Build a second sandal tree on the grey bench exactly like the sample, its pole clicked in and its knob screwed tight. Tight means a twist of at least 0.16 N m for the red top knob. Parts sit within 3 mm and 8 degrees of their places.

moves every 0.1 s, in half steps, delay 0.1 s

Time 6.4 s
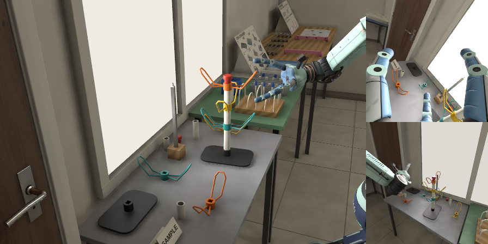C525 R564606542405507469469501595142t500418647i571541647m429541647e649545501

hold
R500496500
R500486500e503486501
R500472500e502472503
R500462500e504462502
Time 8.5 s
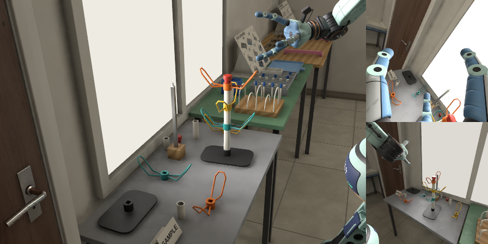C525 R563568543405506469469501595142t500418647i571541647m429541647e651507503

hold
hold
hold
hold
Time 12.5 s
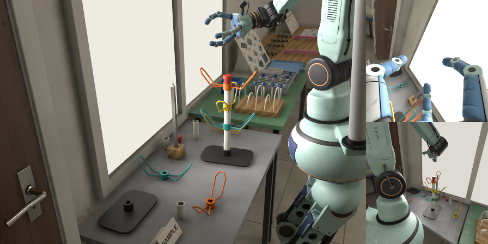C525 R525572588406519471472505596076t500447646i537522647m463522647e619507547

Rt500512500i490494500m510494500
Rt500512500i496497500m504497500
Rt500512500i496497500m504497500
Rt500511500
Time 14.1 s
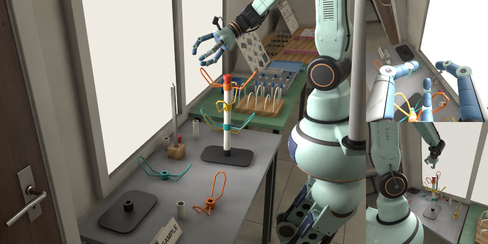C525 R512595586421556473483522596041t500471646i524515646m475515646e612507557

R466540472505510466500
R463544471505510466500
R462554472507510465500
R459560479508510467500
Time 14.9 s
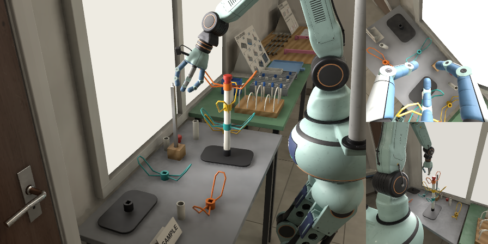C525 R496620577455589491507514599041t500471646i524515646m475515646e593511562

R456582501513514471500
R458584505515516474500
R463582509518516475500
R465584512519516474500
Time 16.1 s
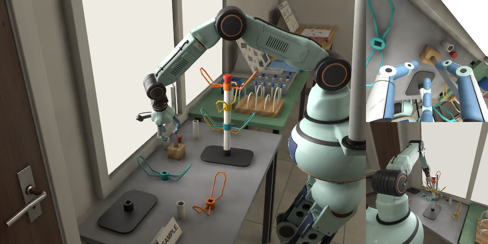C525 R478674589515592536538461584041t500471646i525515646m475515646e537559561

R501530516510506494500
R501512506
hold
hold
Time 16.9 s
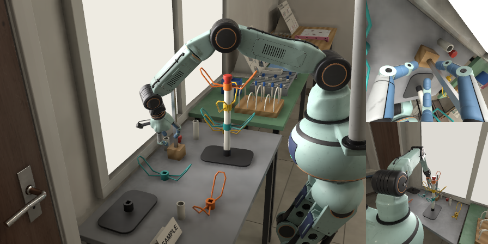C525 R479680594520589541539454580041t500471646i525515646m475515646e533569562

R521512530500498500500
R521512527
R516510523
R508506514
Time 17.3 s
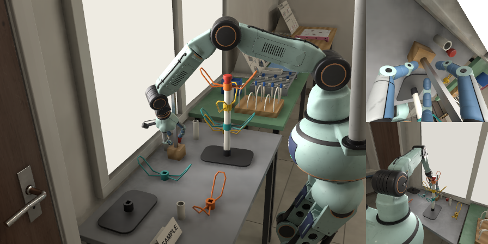C525 R483683601520589541538454581041t500471646i525515646m475515646e534568566

hold
hold
Rt500505500i496497500m504497500
Rt500511500i491494500m509494500
Rt500511500i490494500m510494500
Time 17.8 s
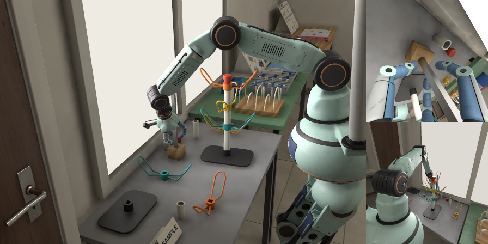C525 R484683602519589541538454581040t500472646i524514646m476514646e534568567

Rt500511500i490494500m510494500
Rt500502499i497498499m503498499
Rt500506497i493496496m508496496
Rt500508496i489494494m511494494
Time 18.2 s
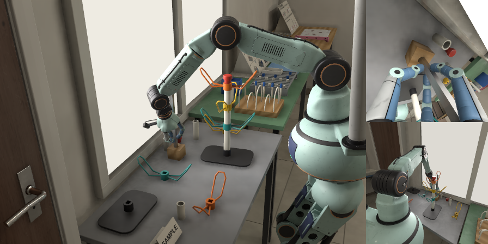C525 R484683602519589541538454581016t500485646i514508647m486508647e534568567

Rt500508497i488494494m512494494
hold
hold
R500496500
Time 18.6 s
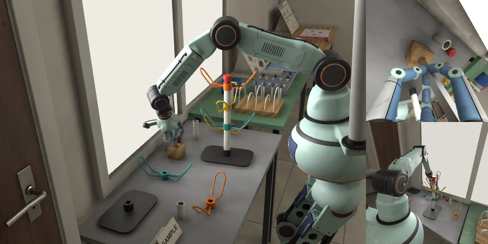C525 R484683602519589541538454581009t500490644i513505645m487505645e534568567

R502478499
R502456499
R500442500
R500440500i489497495m511497495
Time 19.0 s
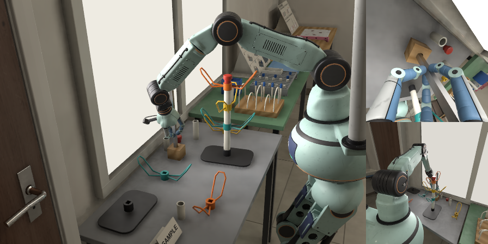C525 R484677602519589541537454581009t500490644i513505645m487505645e535564566

R500450500
R500462500
R498478501
hold
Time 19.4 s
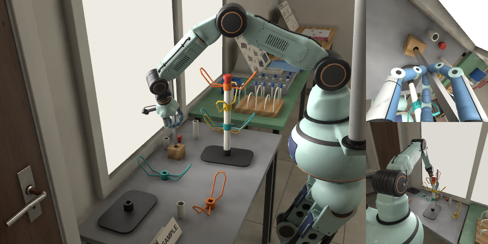C525 R484667602519589541538455581009t500490644i513505645m487505645e539557566

hold
hold
R493488481500492500500
R482478459500482500500
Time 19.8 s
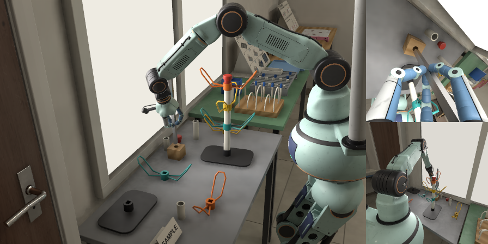C525 R484667601519589541537454581009t500490644i513505645m487505645e539557566

R471474442500474500500
R467476431498468501500
R464480423498464501500
R464486423501462502500
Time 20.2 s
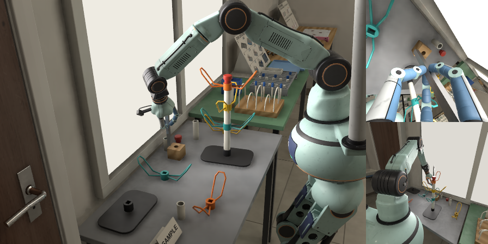C525 R477661588510589544519455587009t500490644i513505645m487505645e540553559

R463494424501462502500m511498495
R464498426498462501500
R464502426498462501500
R465502425498462501500i489498495
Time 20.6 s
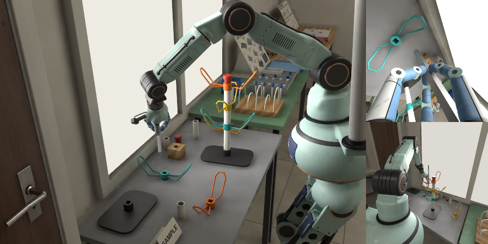C525 R469660572496589545494455589009t500490644i513505645m488505645e541552551

R465504425498462501500
R465504425498462501500
R468506426498462501500
R470506425498462501500
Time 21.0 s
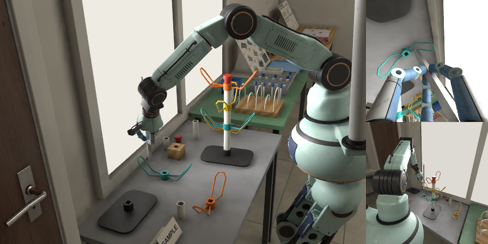C525 R461661555484590541469456584009t500490644i513505645m488505645e540554543

R470506425498464501500
R470506425498462501500
R472508424498462501500
R474510424498462501500
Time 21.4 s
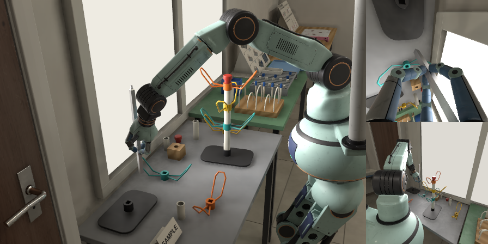C525 R454663538473590534446456572009t500490644i513505645m488505645e540557537

R472512424498462501500
R474514427498462501500
R475518429498464501500
R477518436499468503500
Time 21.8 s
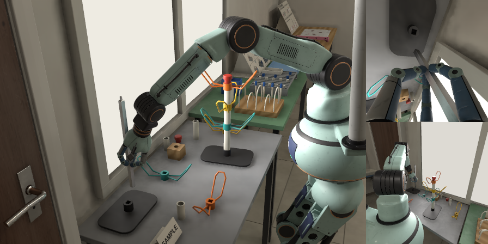C525 R448666522464590524428457554009t500490644i513505645m488505645e539562531

R483518449499474503500
R491514466498482501500i488498495
R494506483498490501500
hold
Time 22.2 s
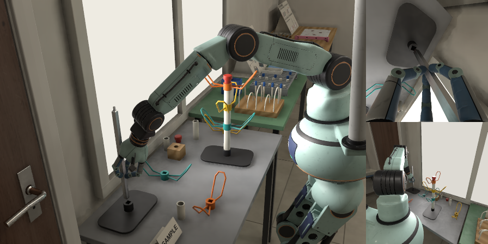C525 R444670511460590517420456542009t500490644i513505645m487505645e538567527

hold
hold
Rm512498495
hold
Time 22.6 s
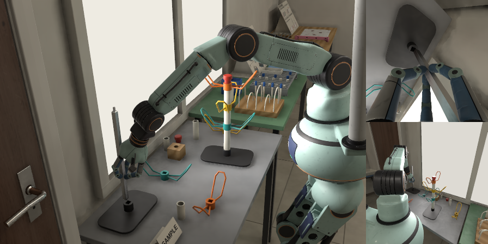C525 R444670511459590517420456541009t500490644i513506645m487505645e538567527

hold
R506508499503496501500i488497494
R510516496504494500500
R508518497503496501500m512498494
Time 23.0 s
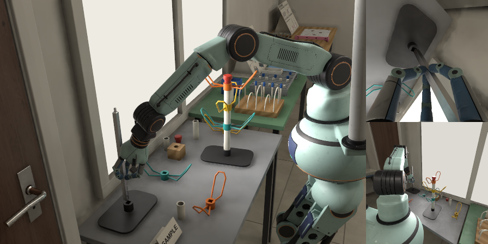C525 R445671511459590517419456539009t500490643i512506645m487506646e538567527

R503516498
R500514500
R500514500
hold
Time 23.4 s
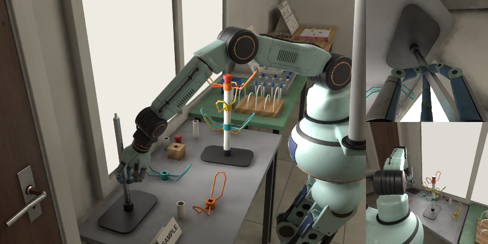C525 R445675511459589517419455538009t500491643i513506645m488506645e538569526

Rt500502499
hold
hold
R500512500t500507496i482494489m518494489
R500524500t500513493i476490484m524490484
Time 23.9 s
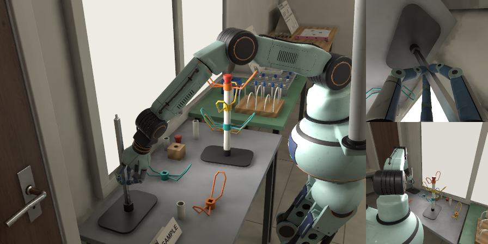C525 R445675511459589517419455538009t500490643i513506645m488506645e538569526

R500526500i475490483m525490483
R500522500
R500518500
R500516500
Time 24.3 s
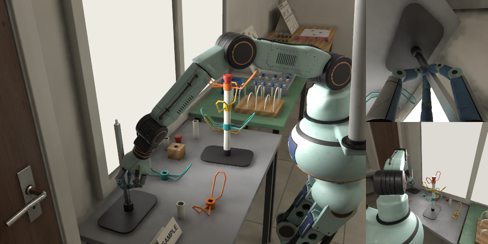C525 R445680511459589517419455538006t500493643i512505645m488505645e537573525

R500514500t500510494
hold
hold
R498504501
R498498501
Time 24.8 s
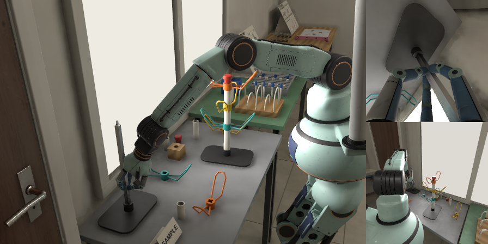C525 R446681511458589517419455538006t500493642i512506645m488506645e536573525

R498494501
R498494501
R500494500i475491483m526491483
R500494500
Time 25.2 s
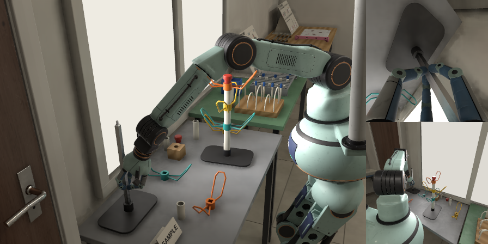C525 R445681511459589517419455538006t500492643i512505645m488505645e537573525

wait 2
R500496500t500505497i486495493m514496493
R503496498t500501500i499500500m501500500
R523488491t500498500i502501500m498501500
R545478482t500496500i503502499m497502499
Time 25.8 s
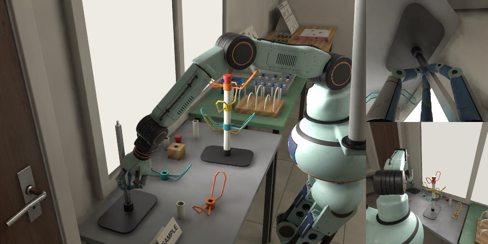C525 R446681511459589517419455538008t500491643i513505645m487505646e537573525

R566470481500498500500t500487502i509506500m491506500
R574468490498496501500t500482503i513509501m487509501
R572464517498492504500t500484502
R567460551495486508500t500490501i506505501
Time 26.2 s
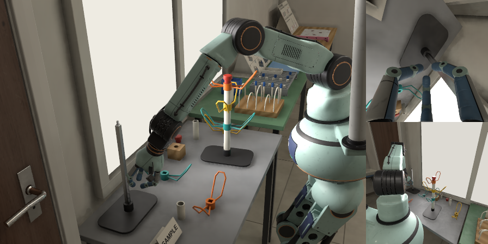C525 R458675507457589516419454537029t500480645i521511645m479510646e543560524

R551460579493484507500t500495501m497502501
R535462594491482505500
R518466604490482504500m499501500
R508468603489482502500t500499500m500501500
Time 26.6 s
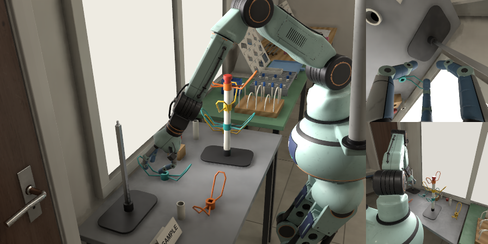C525 R469665522451587506418451530045t500469647i527515646m473515647e550542536

R503470599492484503500
R501472596494486501500
R498472595494486499500
R497470601495486496500
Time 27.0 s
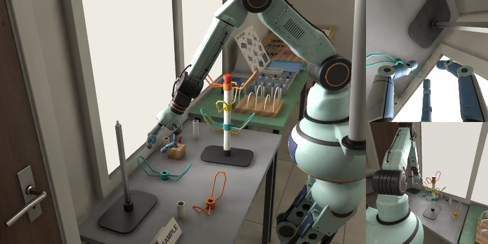C525 R470658544449586494416451522046t500468647i527515646m473516647e554535552

R495468606496486493500
R497472605496486493500
R495472606496486493500
R498472607497488492500
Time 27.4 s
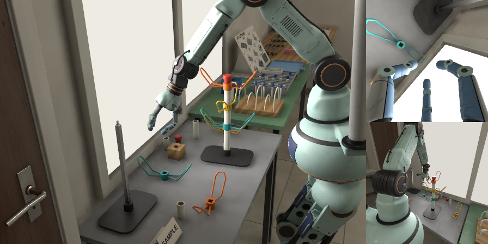C525 R469652566453587485412455515046t500468647i527515646m473516647e556533565

R502476607500490493500
R507480606500490493500
R514486606500490496500
R523496606501490497500
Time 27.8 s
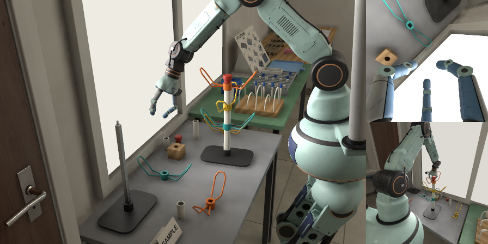C525 R470646589460589480409460508046t500468647i527515646m473516647e557535577

R534506604503492501500
R539514598503494505500
R548522593503496508500
R554528587504496510500
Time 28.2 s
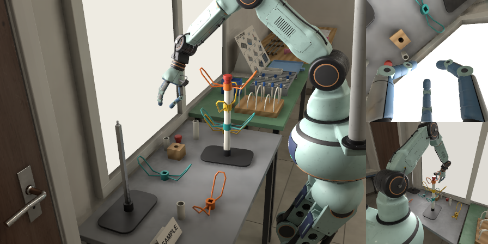C525 R476647612460589478408460501046t500468647i527515646m473516647e559538588

R559532581506496510500
R567538578507498512500
R571542569508500514500
R576548561508500514500
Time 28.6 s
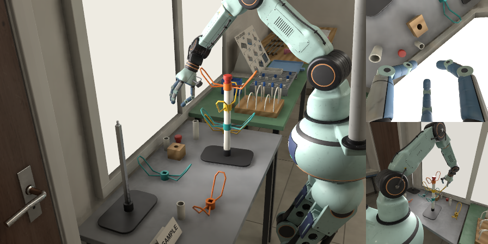C525 R489654630454586480412452498046t500468647i527515646m473516647e564540599

R579554552509500515500
R578560543511500514500
R578568534511502514500
R572576521511502514500
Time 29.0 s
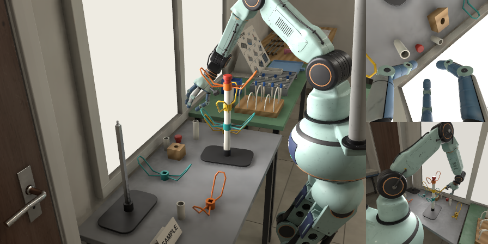C525 R506666642444582486418443494046t500468647i527515646m473516647e570544609

R557570512510502513500
R538556505508502509500
R522536501505502504500
hold
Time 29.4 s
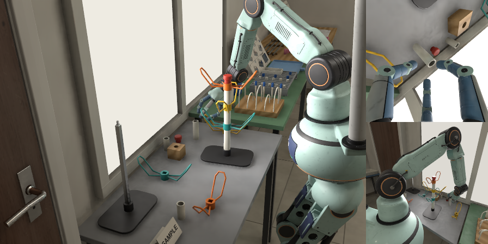C525 R518680645437577492424436492046t500468647i527515646m473516647e572552619

hold
hold
hold
R487512494
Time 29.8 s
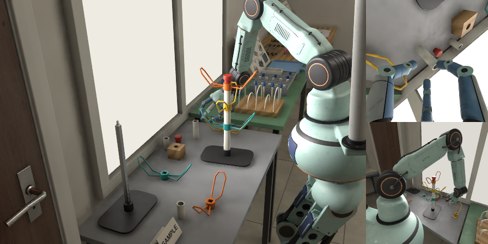C525 R519682645436577493424436491046t500468647i527515646m473516647e572553620

R477526489
R472530489
R475528494
R479526497
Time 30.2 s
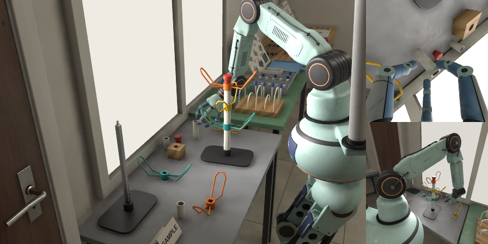C525 R515687643436577492424436491046t500468647i527515646m473516647e569557620

R482524497
R487514498
hold
hold
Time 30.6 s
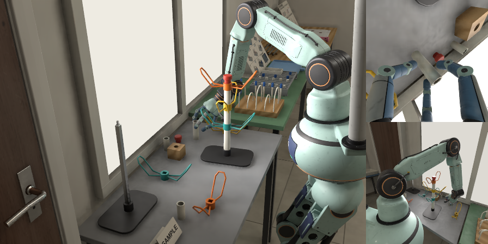C525 R511691643436577493424436491046t500468647i527515646m473516647e566562620

Rt500506500i496498500m505497500
Rt500510500m509495500
Rt500505500i496498500m504497500
Rt500505500i496498500m505497500
Ri496498500
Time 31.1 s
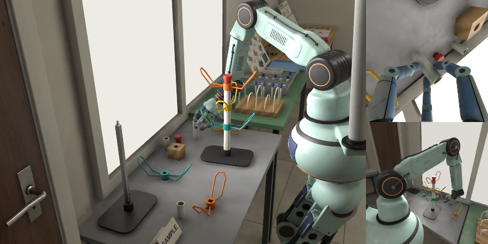C525 R511691643436577493424436491034t500476647i523513646m479512647e566562620

Rt500501500i499500500m501499500
Rt500505498i493496497m508496497
Rt500511495i486492493m515492492
R500496500t500513494i483490491m518490490
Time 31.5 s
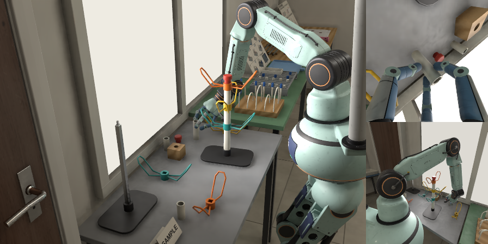C525 R511691643436577493424436491027t500480645i520511646m481510646e566562620

R500480500t500508496i485493493m515493492
R500464500t500501499i488496495m512497495
R502460499t500501500m512498496
R500466500
